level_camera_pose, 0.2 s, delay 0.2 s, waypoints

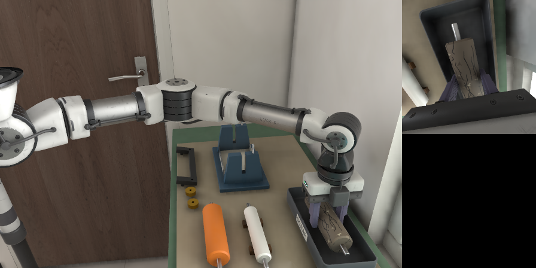R 257 526 541, 2 100 0, 100 -2 7, 47. Base. Camera 583, -2 48 88, 100 5 0
R564632385502600500600498507047 B500500500

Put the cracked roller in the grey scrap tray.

R564635385502600501600498506036
